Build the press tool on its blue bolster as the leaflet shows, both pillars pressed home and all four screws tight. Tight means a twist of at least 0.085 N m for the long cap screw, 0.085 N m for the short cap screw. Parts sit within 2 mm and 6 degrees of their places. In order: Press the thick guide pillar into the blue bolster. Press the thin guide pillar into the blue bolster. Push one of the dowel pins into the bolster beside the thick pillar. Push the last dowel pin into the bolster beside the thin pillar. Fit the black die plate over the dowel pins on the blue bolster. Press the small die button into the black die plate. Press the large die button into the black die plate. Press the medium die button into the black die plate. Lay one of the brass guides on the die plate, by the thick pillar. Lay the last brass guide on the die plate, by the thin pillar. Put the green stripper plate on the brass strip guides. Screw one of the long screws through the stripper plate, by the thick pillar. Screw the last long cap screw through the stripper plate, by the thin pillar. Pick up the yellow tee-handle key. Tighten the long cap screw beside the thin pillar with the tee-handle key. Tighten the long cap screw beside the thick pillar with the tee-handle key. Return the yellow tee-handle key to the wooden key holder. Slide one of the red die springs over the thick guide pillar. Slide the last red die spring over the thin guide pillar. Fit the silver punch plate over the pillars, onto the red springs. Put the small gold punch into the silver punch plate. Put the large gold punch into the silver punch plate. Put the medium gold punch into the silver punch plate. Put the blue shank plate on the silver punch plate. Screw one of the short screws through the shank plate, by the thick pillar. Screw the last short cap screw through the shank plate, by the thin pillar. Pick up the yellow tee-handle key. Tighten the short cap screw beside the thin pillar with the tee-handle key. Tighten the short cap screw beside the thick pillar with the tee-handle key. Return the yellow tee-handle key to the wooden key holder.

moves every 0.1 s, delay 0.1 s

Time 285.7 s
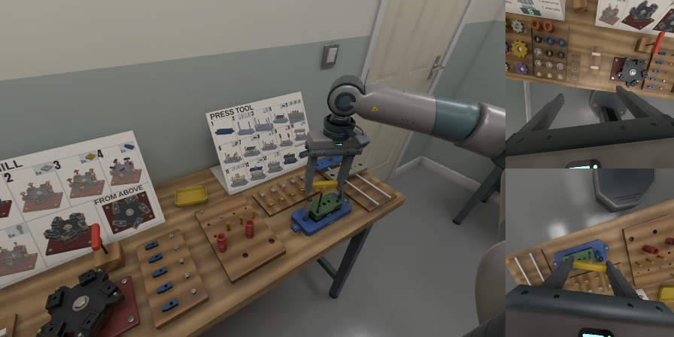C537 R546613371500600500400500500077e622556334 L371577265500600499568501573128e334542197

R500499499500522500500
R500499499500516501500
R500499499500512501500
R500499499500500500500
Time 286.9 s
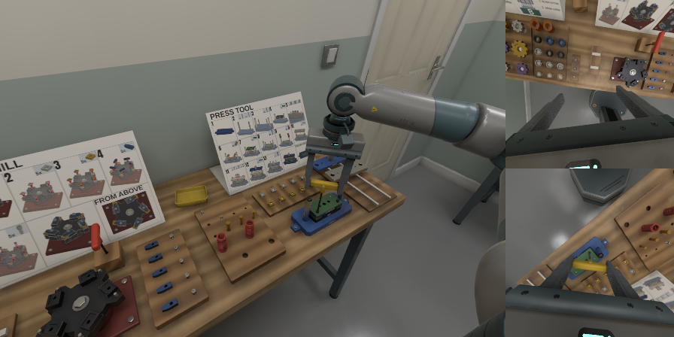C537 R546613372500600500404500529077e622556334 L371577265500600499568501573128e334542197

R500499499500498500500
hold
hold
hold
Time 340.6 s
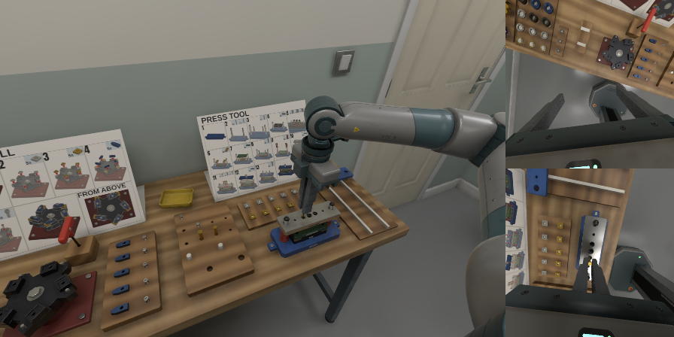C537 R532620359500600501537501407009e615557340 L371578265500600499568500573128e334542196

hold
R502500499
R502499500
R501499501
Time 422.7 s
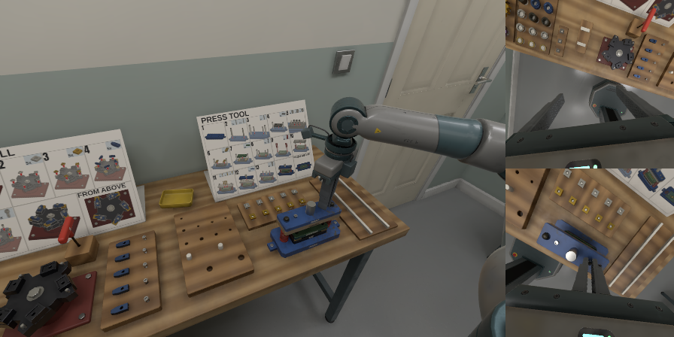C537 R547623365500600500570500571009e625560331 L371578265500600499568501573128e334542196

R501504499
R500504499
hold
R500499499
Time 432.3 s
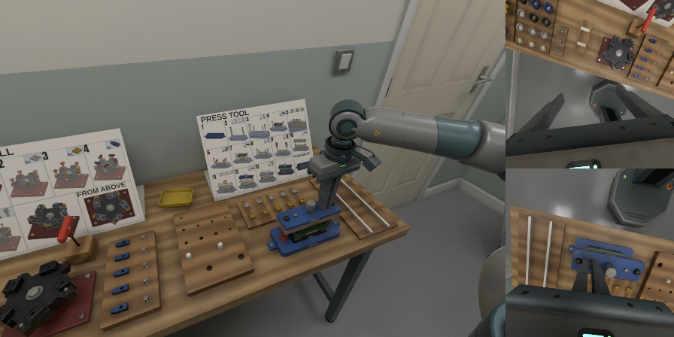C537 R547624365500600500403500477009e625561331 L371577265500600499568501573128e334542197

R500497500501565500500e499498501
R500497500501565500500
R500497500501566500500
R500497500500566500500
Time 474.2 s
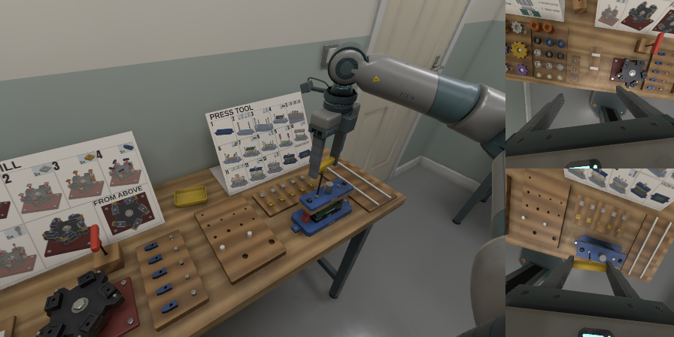C537 R544599374500600500577500564077e618552337 L371577265500600499568501573128e334542196

R500503499500538500500e500498500
R501501499500550500500
R501501499500554500500
R501501499500555500500
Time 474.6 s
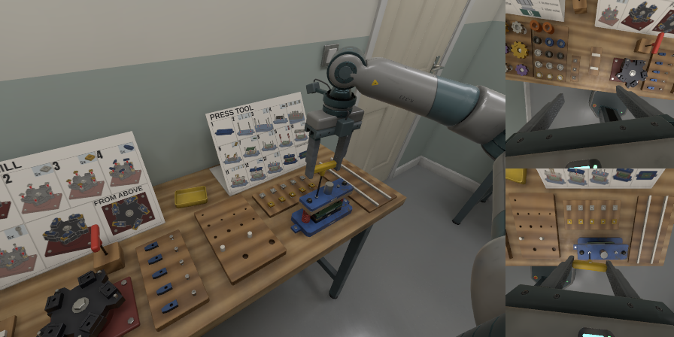C537 R544600374500600500597500523077e618552337 L371577265500600499568500573128e334542197

R500501499500556500500
R500501499500556500500e500498500
R500501499500556500500
R500501499500555500500
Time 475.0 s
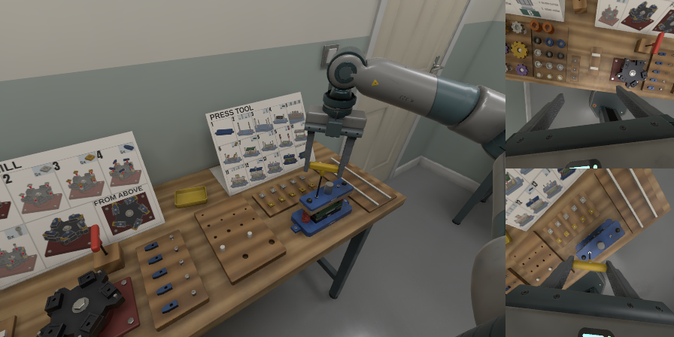C537 R544600374500600500589500455077e618551337 L371577265500600499568500573128e334542197

R500501499500555500500
R500501499500555500500
R500501499500556501500e501498499
R500501499500556501500
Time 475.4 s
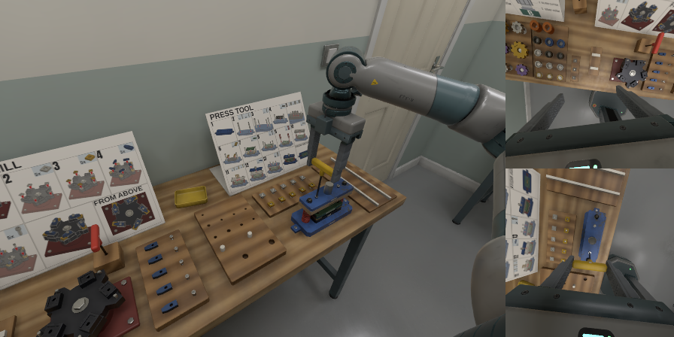C537 R544600374500600500540500408077e618551337 L371577265500600499568500573128e334542197

R500501499500554500500
R500502499500546500500
R500502499500537500500
R500502499500530501500
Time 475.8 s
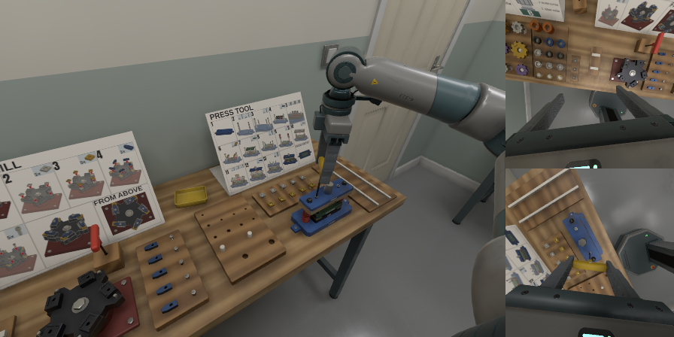C537 R544600374500600500478500402077e618551337 L371577265500600499568500573128e334542197

R500502499500528501500
R500502500500528501500e501497499
R500502500500528500500
R500502500500528500500
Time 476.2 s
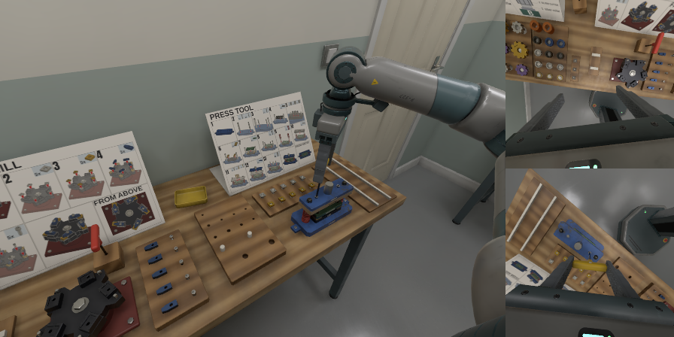C537 R544600374500600500445500417077e618550337 L371577266500600499568500573128e334542197

R500502499501527500500
R500502499501527501500
R501502500501528501500
R501502500500528501500
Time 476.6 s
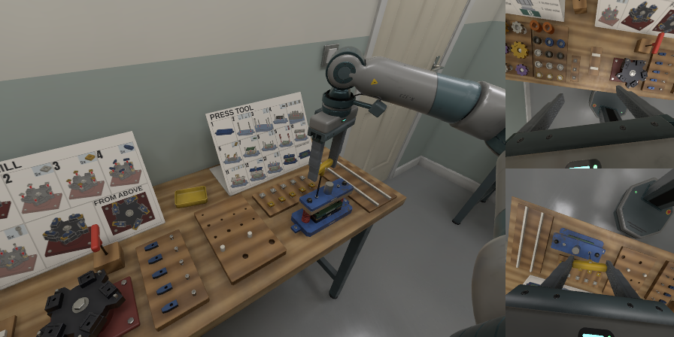C537 R544600374500600500420500440077e619550337 L371577266500600499568500573128e334542197

R500502500500528500500
R500502500500528500500
R500502500500528500500
R501502500501527501500
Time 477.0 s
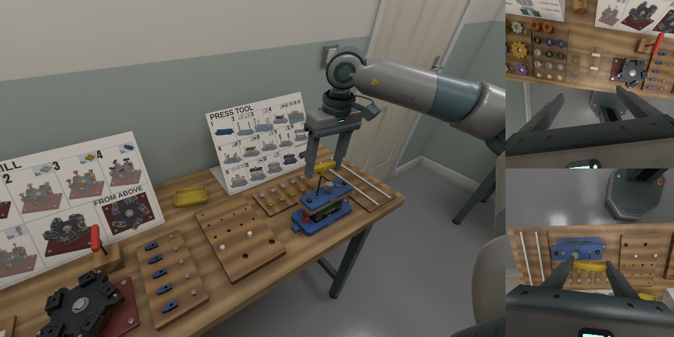C537 R544600374500600500404500472077e618550337 L371577266500600499568500573128e334542197

R501502500501527501500e501499499
R501502500501528500500
R500502500500528500500
R500502500500528500500
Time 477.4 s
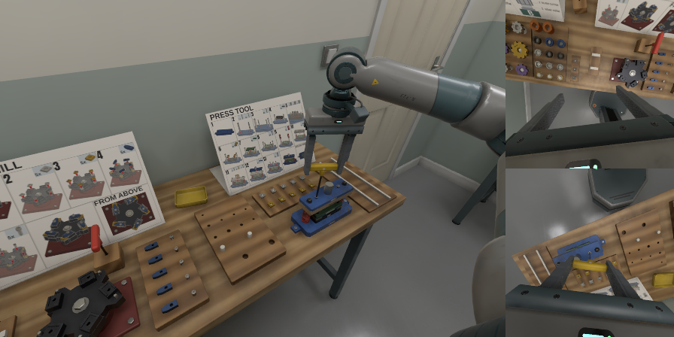C537 R544600374500600500400500506077e618550337 L371577266500600499568500573128e334542197

R501502500500527500500
R501502500501527500500
R501502500501528500500
R501502500501528500500e501498499
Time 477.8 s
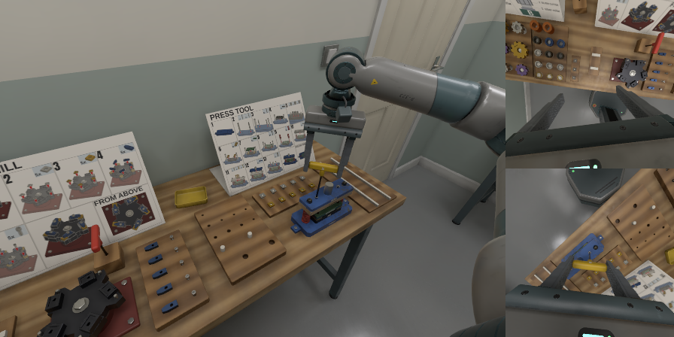C537 R544600374500600500408500539077e618550337 L371577266500600499568500573128e334542197

R501502500501528500500
R501499500501527500500
R501499500501528500500
R501499500501528500500
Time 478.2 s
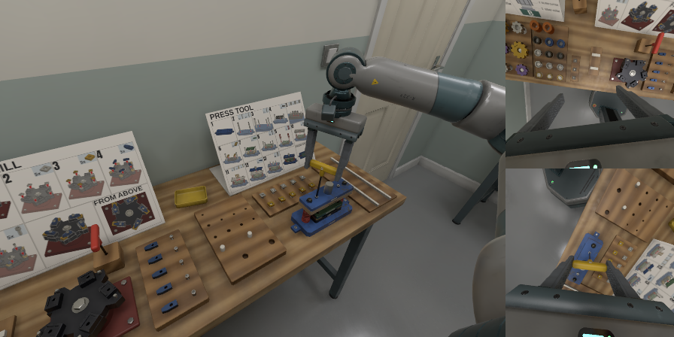C537 R544600374500600500427500569077e619549337 L371577265500600499568500573128e334542197

R501499500501527500500
R501499500500521500500
R501499500500516500500
R500499499500495500500
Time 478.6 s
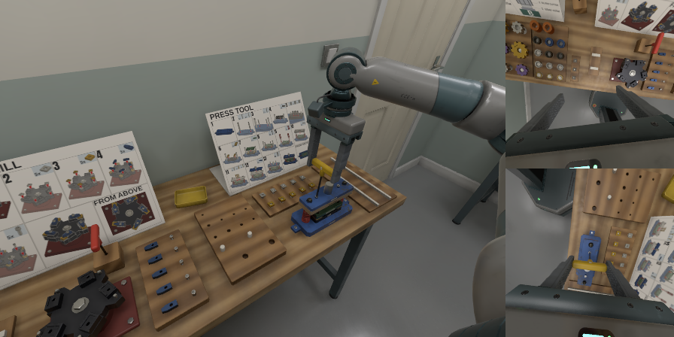C537 R544600374500600500450500587077e619549337 L371577265500600499568500573128e334542197

hold
hold
hold
hold
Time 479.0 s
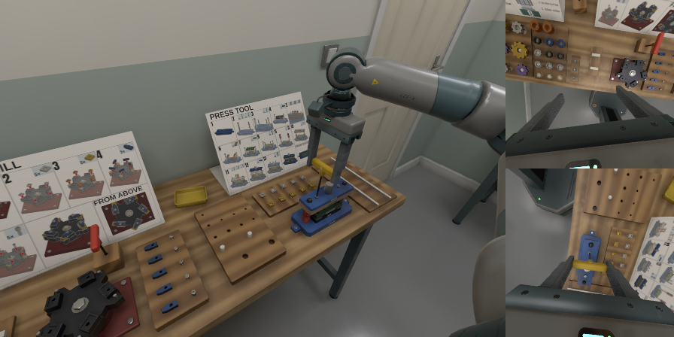C537 R544600374500600500445500584077e619549337 L371577265500600499568501573128e334542197

R501499499500505500500
R501500499500510500500
R501500499500513500500
R501500499500514500500
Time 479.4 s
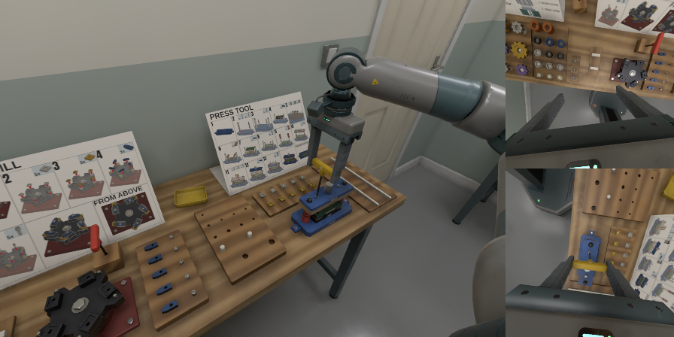C537 R544600374500600500451500587077e619549337 L371577265500600499568500573128e334542197

R501500499500514500500
R500499499500497500500
hold
hold
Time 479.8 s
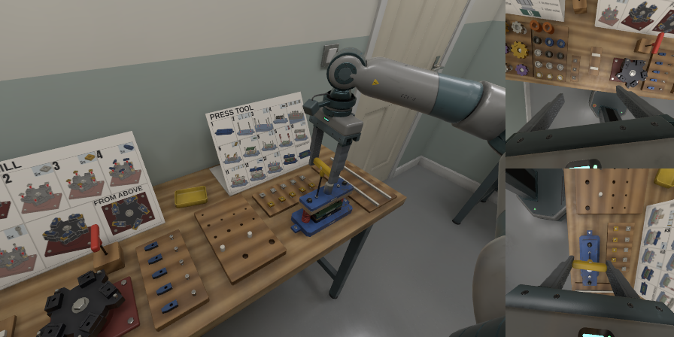C537 R544600374500600500457500590077e619549337 L371577265500600499568500573128e334542197

hold
hold
R501499499500497500500
R501497499500495500500
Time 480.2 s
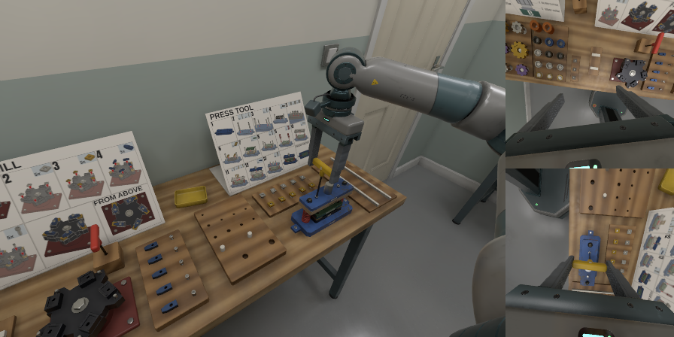C537 R544600374500600500453500588077e619549337 L371577265500600499568501573128e334542197

R501492499
R501486499
R500483499
R499482500500498500500
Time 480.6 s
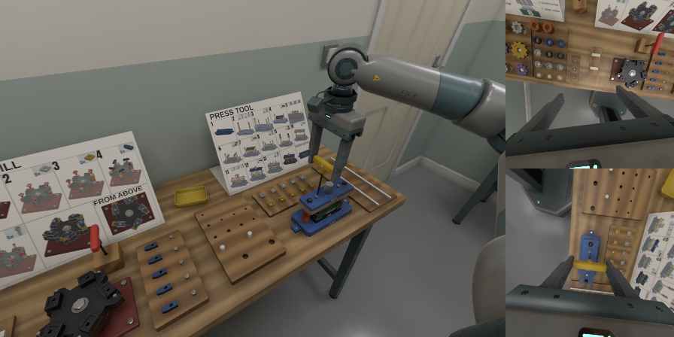C537 R544596374500600500450500587077e618548337 L371577265500600499568501573128e334542197

R493484505500487500500
R487487512500474500500
R482490516500465500500
R481491517501463500500e478494515
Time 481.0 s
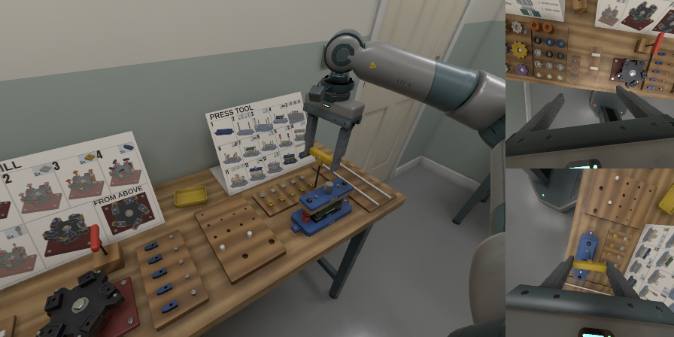C537 R540592378500600499429501571077e613546341 L371577265500600499568501573128e334542197

R481493516501464500500e480493513
R484495514501467500500e481495512
R490497509501478500500
R496499504
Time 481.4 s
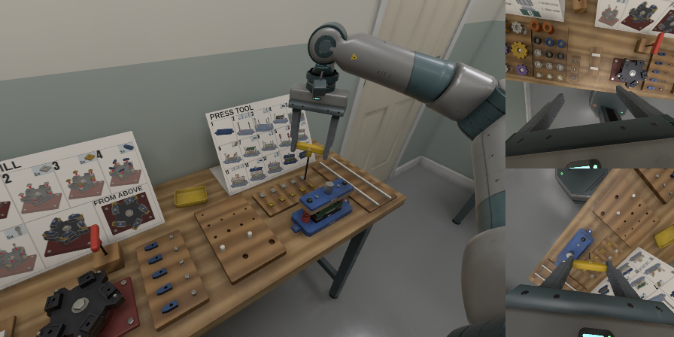C537 R534590383501600500407501537077e607545345 L371577265500600499568500573128e334542196

hold
R500499499500500501500
hold
hold
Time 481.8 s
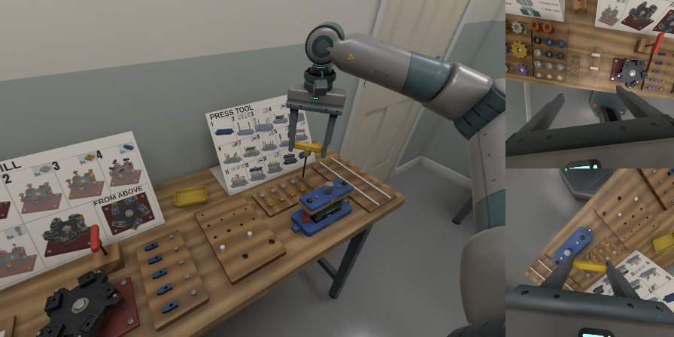C537 R534590384500600500406500535077e607545345 L371577265500600499568500573128e334542196

B501502506
B502504517
B503507529
B505511539
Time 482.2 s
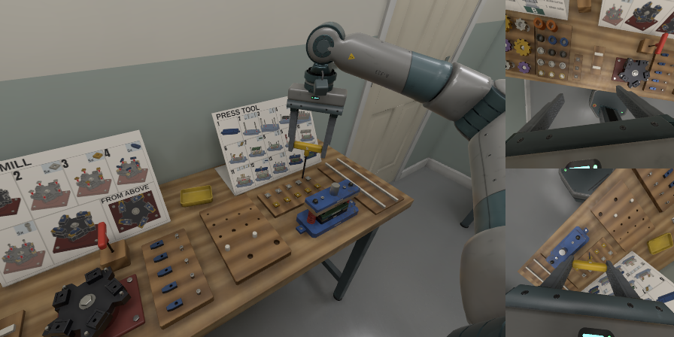C537 R534590384499600500406499535077e606545345 L371577265500600499568501573128e333542196

B506514549
B507516558
B507517566
B508519571
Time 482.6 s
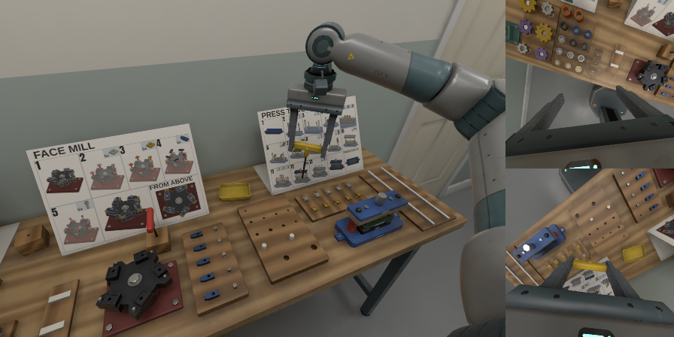C537 R534590384500600500406500535077e607545345 L371577265500600499568501573128e334542196

B508520574
B508520576
R500499498 B508520577
B509520575
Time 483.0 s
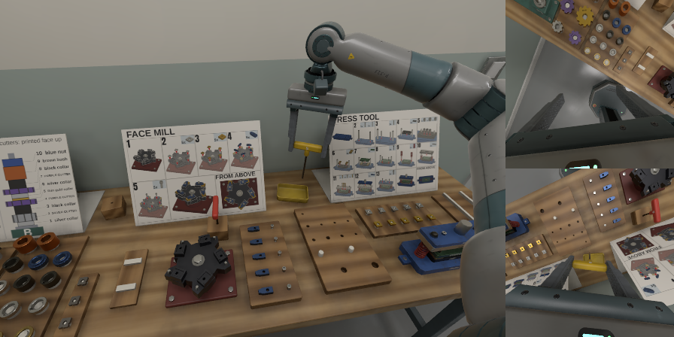C537 R534590383500600500406500535077e607545345 L371577265500600499568500573128e334542196

B508519571
B507518566
B506516559
B506513549
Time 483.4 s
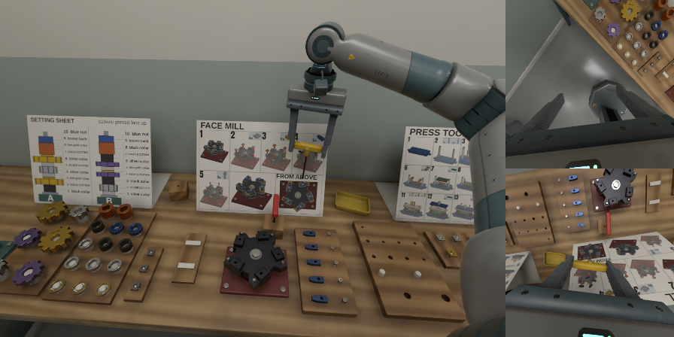C537 R534590383500600500406500535077e607545345 L371577265500600500568500573128e335542196

B505510539
B504507529
B502504517
hold
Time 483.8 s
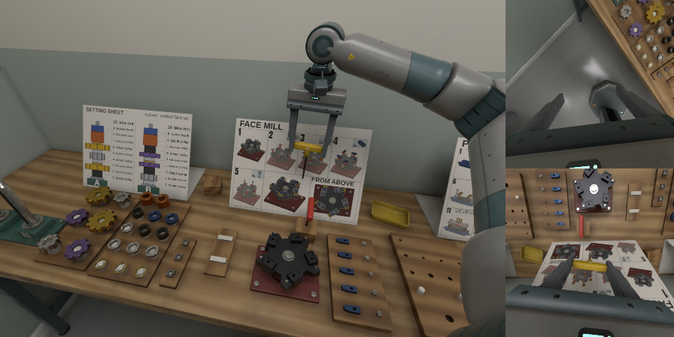C537 R534590383500600500406500535077e607545345 L371577265500600500568500573128e335542196

hold
hold
hold
hold
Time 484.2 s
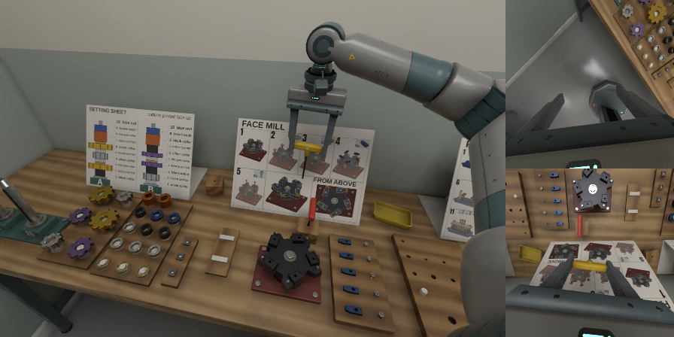C537 R534590383500600500406500535077e607545345 L371577265500600499568501573128e334542196

hold
hold
hold
R501493499
R498487500500498500500
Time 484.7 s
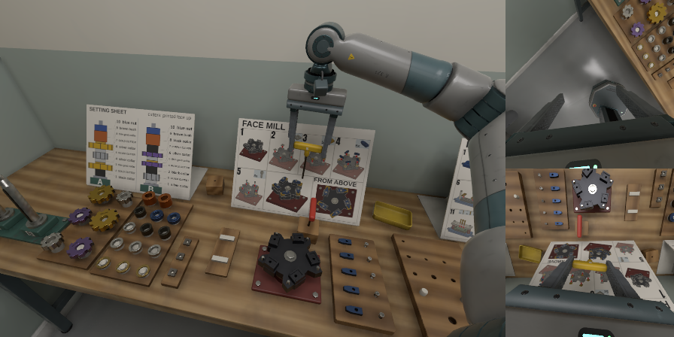C537 R534590383500600500406500535077e607545345 L371577265500600499568501573128e334542196

R484482505500488500500e483486508
R468480511500475500500e468481515
R453484518500464500500e455481520
R444490521501457500500e445481522
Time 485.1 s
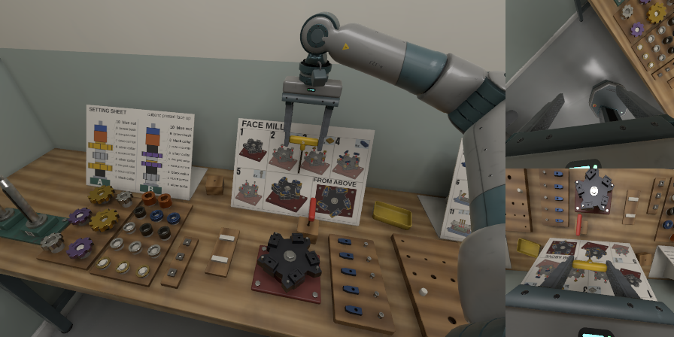C537 R527584386500600500401500516077e597539349 L371577265500600499568501573128e334542197

R440495523501454500500e442483520
R440496523501453500500e439487518
R440496523501453501500
R440497522501452501500
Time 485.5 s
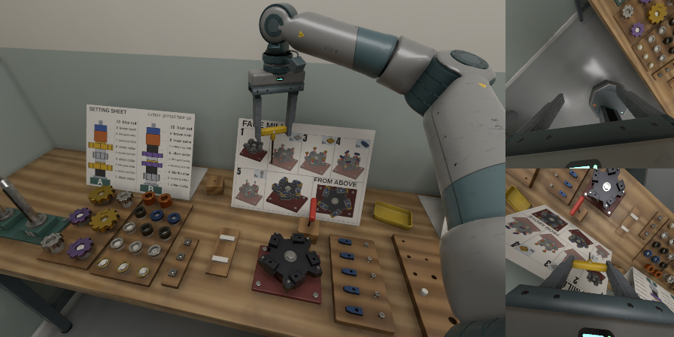C537 R505582395500600499408500460077e575534356 L371577265500600499568501573128e334542196

R440497523501452501500
R441498523501453501500
R443503522501455501500
R447511520501458501500
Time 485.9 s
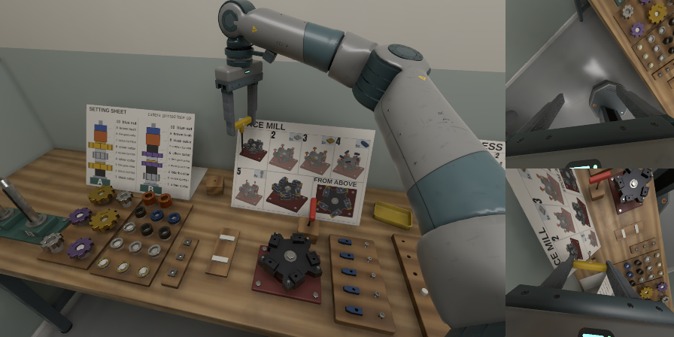C537 R483581403500600499447499415077e550533359 L371577265500600499568501573128e334542196

R458528516501466500500
R469545512501474500500
R478557510501480500500
R482558508501484501500
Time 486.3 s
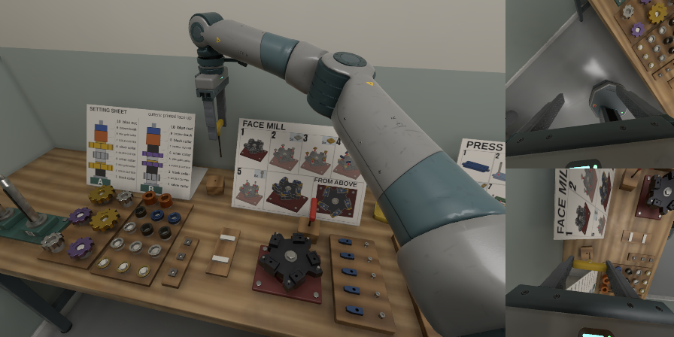C537 R468593409501600499486499401077e535541360 L371577265500600499568500573128e335542196

R486549506501488501500
R490538503501491501500
R495526501
R499518500
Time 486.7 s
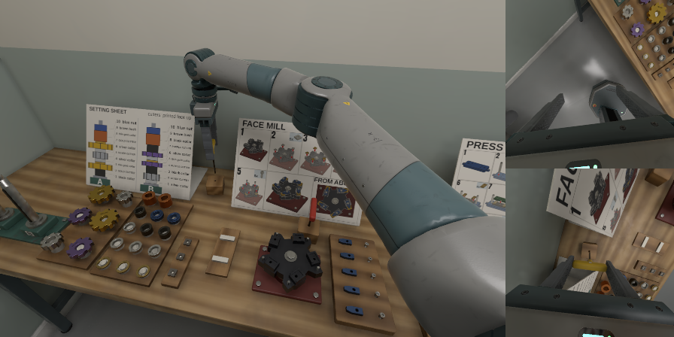C537 R463610411500600500501500400077e531549360 L371577265500600499568500573128e335542196

hold
R502503499
hold
hold
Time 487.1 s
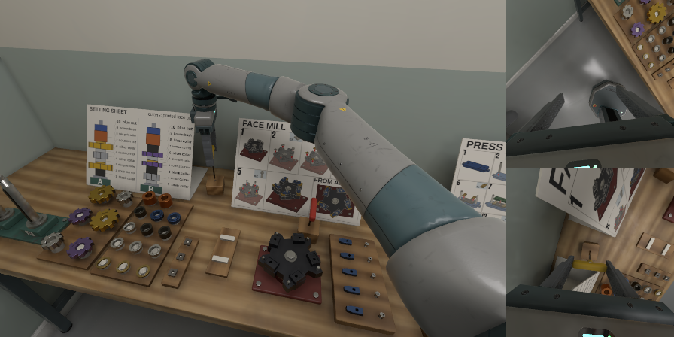C537 R462614411500600500501500400077e531551360 L371577265500600499568500573128e334542196

hold
hold
hold
R503499499
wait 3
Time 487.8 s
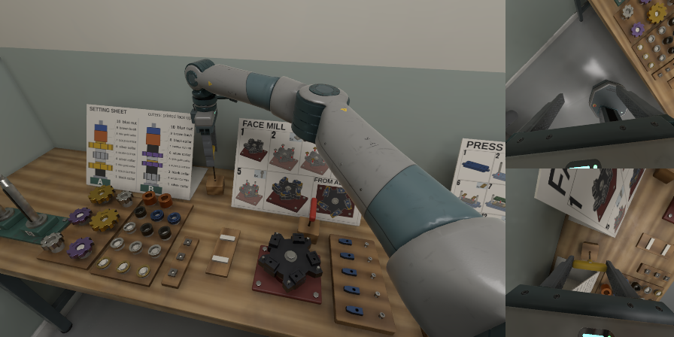C537 R463614411500600500501500400077e531551360 L371577265500600499568500573128e335542196

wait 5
R501501499
R501503499
R501504499
R501504500
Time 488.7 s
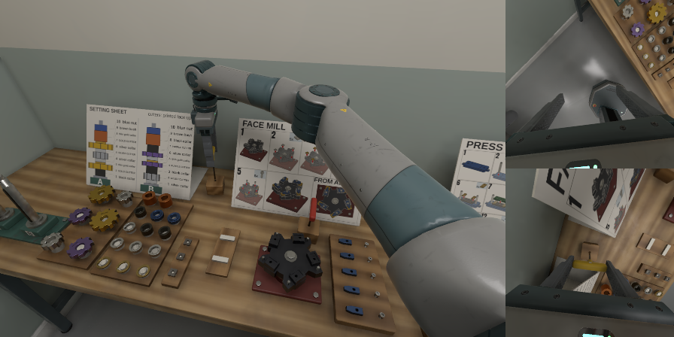C537 R463615411500600500501500400077e531551360 L371577265500600499568500573128e335542196

R501505499
R501505499
R501505499
R502505500
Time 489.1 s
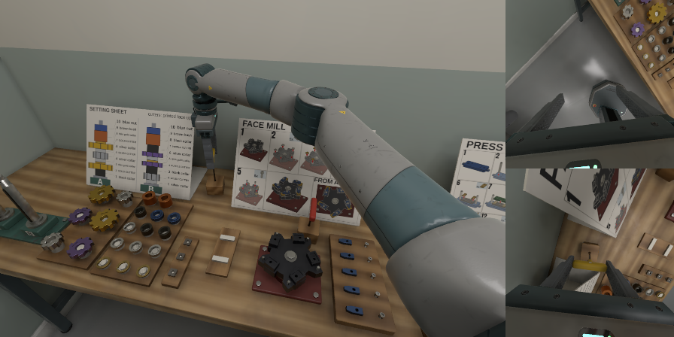C537 R462617411500600500501500400077e531552360 L371577265500600499568500573128e335542196

R502506499
R502506499
R502506499
R502505499
